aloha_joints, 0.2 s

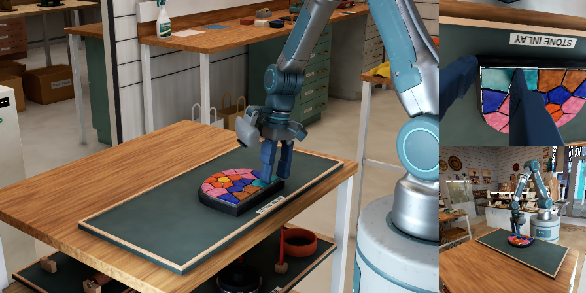R joints 34 25 125 21 30 -20, 422 -214 934, 11 14 -98, 52 84 18, 48. Torso joints 210. Base. Camera 134 1070 1516, 29 -89 -35, -95 -30 -1
[0.593, 0.435, 2.190, 0.359, 0.521, -0.348, 0.53, 0.210, 0.000, 0.000, 0.000]

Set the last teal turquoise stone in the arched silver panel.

[0.592, 0.429, 2.188, 0.354, 0.528, -0.341, 0.53, 0.210, 0.000, 0.000, 0.000]
